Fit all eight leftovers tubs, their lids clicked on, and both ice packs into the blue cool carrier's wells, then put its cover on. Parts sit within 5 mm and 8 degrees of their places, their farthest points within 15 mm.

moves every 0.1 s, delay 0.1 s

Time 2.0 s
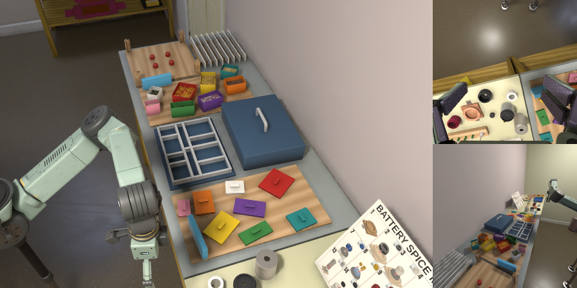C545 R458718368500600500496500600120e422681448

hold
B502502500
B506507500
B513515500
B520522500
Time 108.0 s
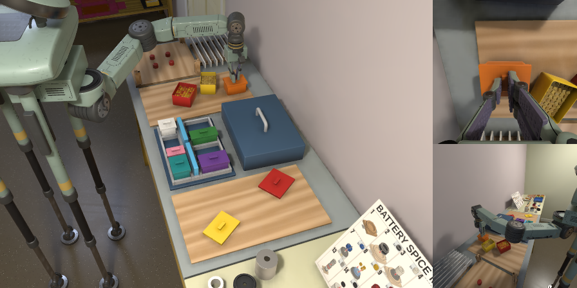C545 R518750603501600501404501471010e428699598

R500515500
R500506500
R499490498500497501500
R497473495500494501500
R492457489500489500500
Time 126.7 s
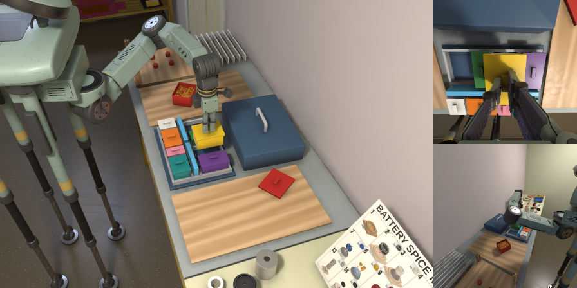C545 R490734505500600501528501404010e445686582

R499522499499500500500
R499524500
R500521500
R500518500
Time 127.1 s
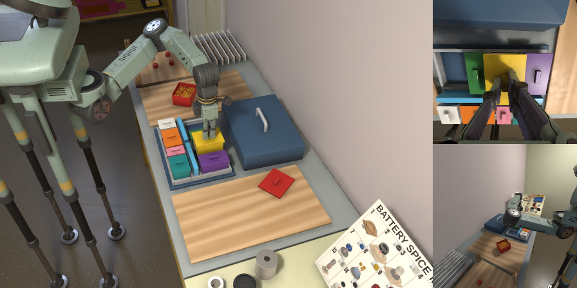C545 R489743505500600500528500404010e445691584

R500514500
R500513500
R500512500
R500510500
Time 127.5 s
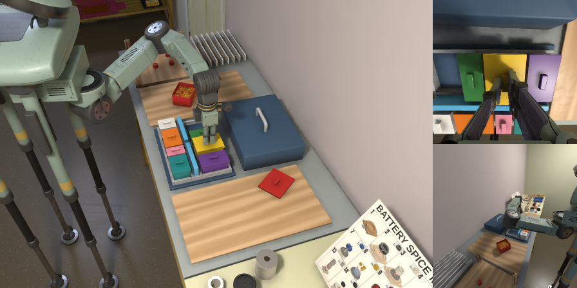C545 R490748505500600500528500404010e445692584

R500506500
hold
R500501500
hold
R500501500501500500522
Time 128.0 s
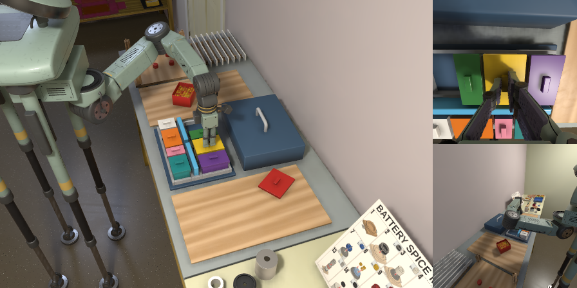C545 R489750505501600500528499404010e446694585

hold
hold
hold
R500501500
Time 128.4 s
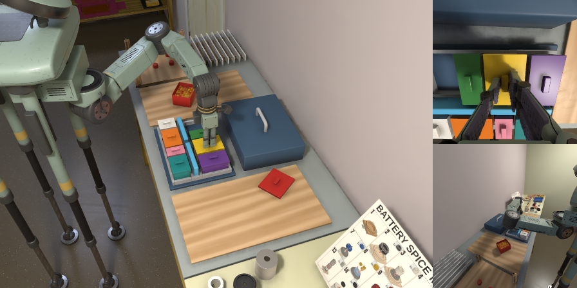C545 R489750505501600500528500404024e446693584

hold
hold
hold
R501495499
R503488498500499500500e502497497
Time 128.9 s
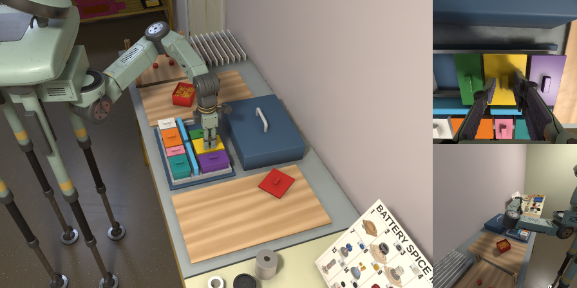C545 R489749505501600500528500404033e446693584

R511482494500498500500e508495491
R520482488500496500500
R532486481500492500500
R541490476500487500500
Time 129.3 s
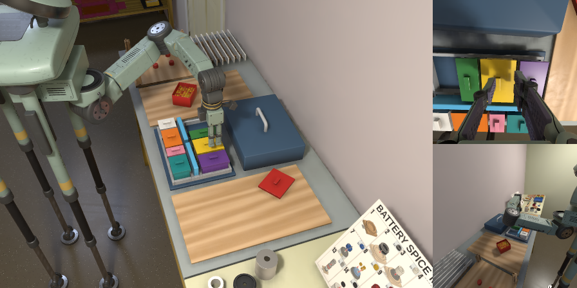C545 R497742501500600500534500406033e451690578

R546495473500485500500
R549498471500484499500
R550500470500484499500
R550502471500484499500
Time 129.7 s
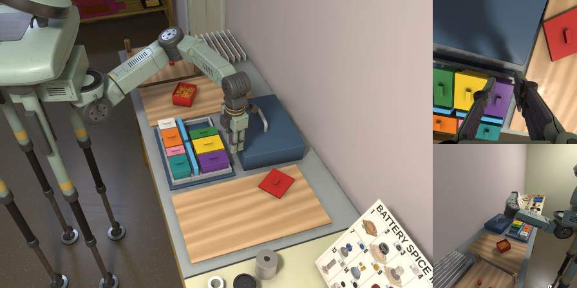C545 R516741489500600500553501415033e463689561

R550504471500484499500
R550507471499484499500
R548510472499484498500
R545515474500485498500
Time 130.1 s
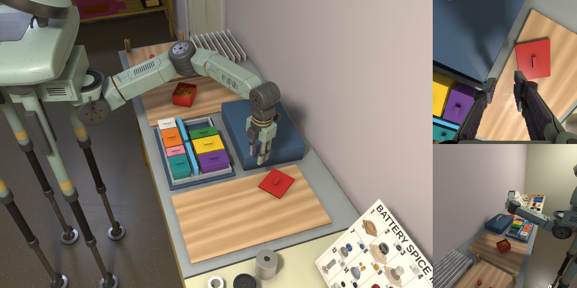C545 R536743477499600500571500429033e472692541

R536519479500488499500
R527522484500492499500
R517521491
R508516496500498498500
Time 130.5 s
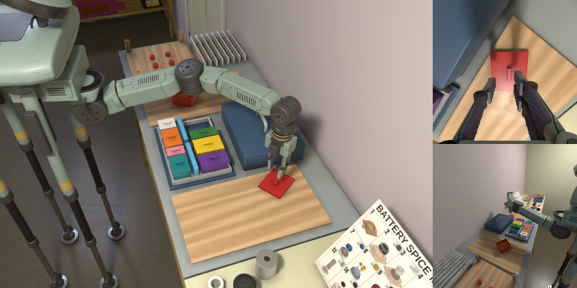C545 R548751470499600500579500438033e477698526

R503509499
hold
hold
hold
R500505500
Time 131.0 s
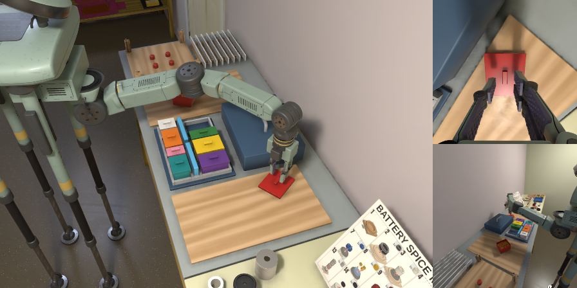C545 R548754470501600500579499439033e477699526

R500511500
R499516500
R499516499500501501500
R500513500
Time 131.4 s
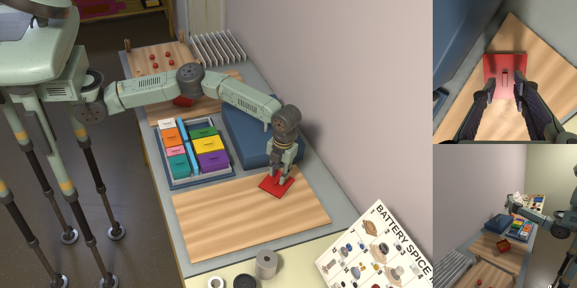C545 R548758470501600500579499439033e477702527

R501510500500500500467
R500506500
hold
R500501500
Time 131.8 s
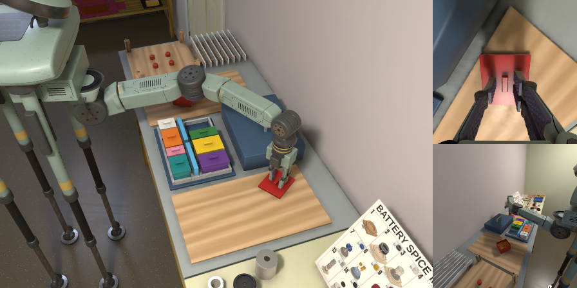C545 R548762470500600500579500439024e478703527

hold
hold
hold
hold
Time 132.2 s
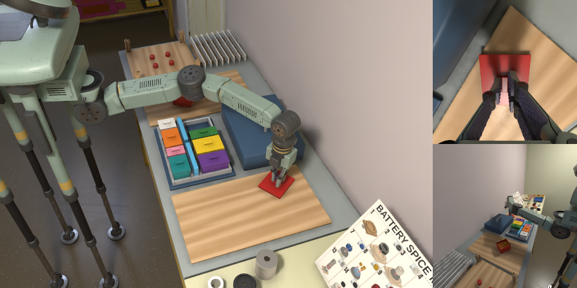C545 R548762470500600500579500439011e478703527

R500493500
R500484500
R500471500
R499463500
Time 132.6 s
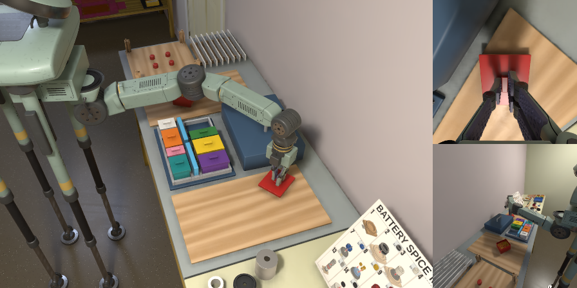C545 R548758470500600500579500439010e477700526

R497458504
R493460509
R486467519500498500500
R479478527
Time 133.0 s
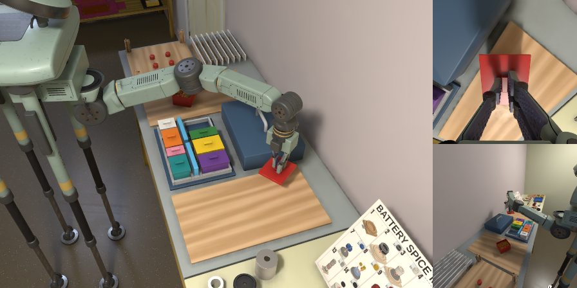C545 R547743472501600500579499439010e475694527

R473489537500497501500
R467496543500496501500
R464500548500494501500e476495561
R463501547500494501500
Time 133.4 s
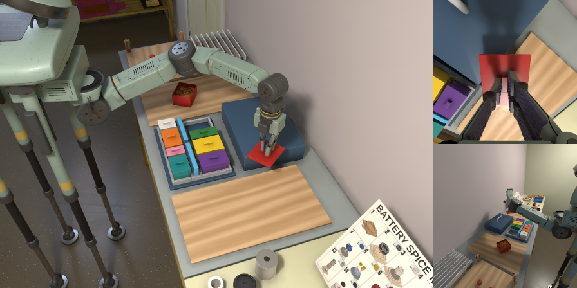C545 R535737488502600500582499443010e467687552

R463501548500494501500
R463500547500495501500
R463500548500495502500
R463501548500495502500
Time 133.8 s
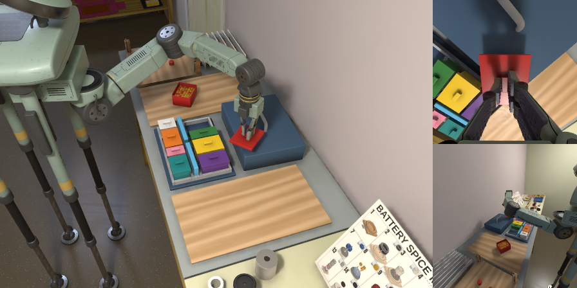C545 R520737507502600500586499450010e453685573

R464501548500495501500
R463501548500495501500
R463500548500495501500
R464501547500494501500
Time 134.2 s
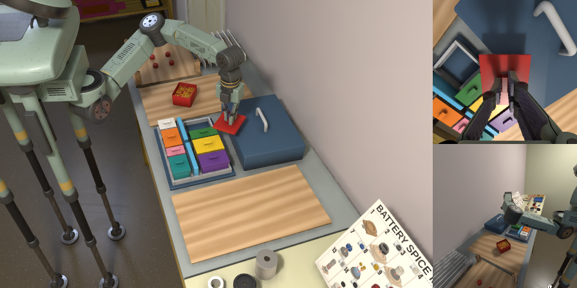C545 R507737524501600500589499455010e440684585

R463501548500494501500e450506530
R464500547500495501500
R463501548500495501500
R463501549500495501500
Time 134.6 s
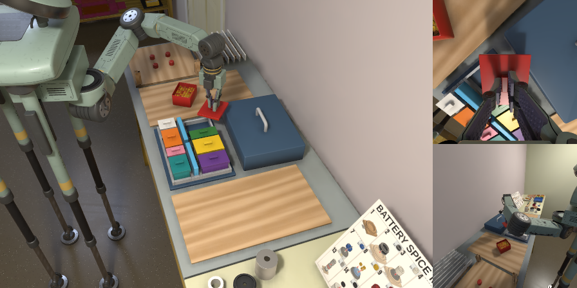C545 R491737546501600500593499463010e414686599

R463502548500495501500
R464502547500495501500
R465503546500495500500
R466505545500496500500e451516506
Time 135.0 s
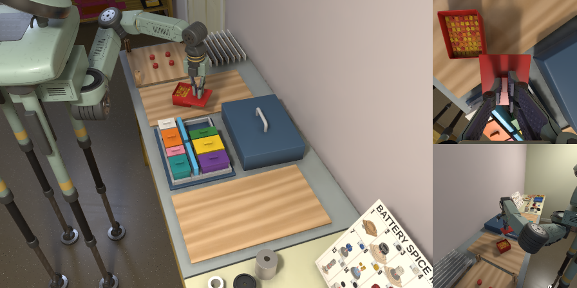C545 R476738566501600500595499470010e392690605

R469507540500497501500
R475509532
R483510522501499501500
R491510513
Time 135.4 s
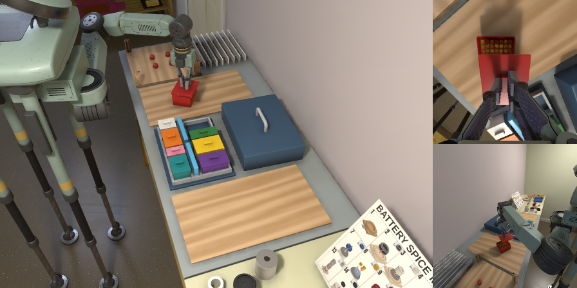C545 R464741581500600499596500473010e377696606

R496506506
hold
hold
hold
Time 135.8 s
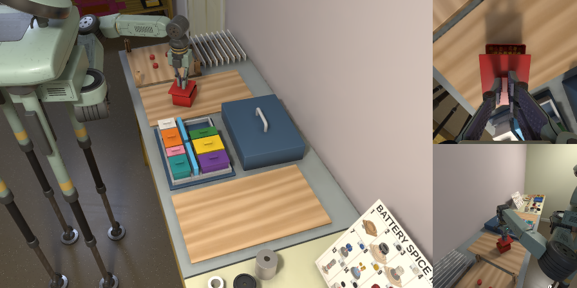C545 R462743583500600500596500473010e376696606

R502503506
R504506511
R504509513
R503511510
R502512506
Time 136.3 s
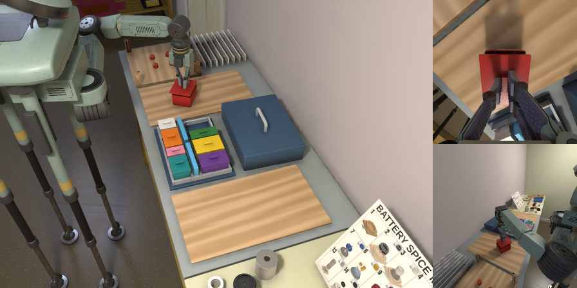C545 R464746587500600500596500473010e376699606

R501511503501501499500
R500509500
R500508500
R500509500
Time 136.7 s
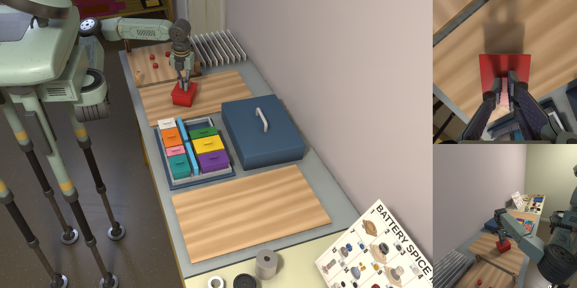C545 R464750588501600501596500472010e376700606

R500512500
R500516500
R500519500
R500520500
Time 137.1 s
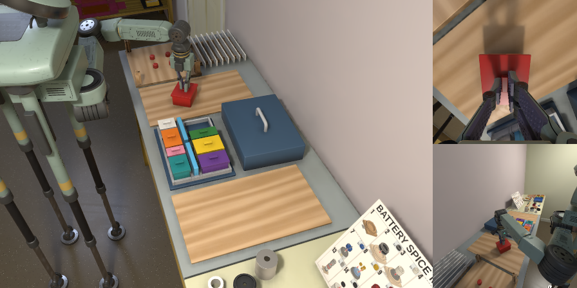C545 R464750588501600501596499472010e376701607

hold
hold
R500514500
R501506498500501501500
R502495493500505501500
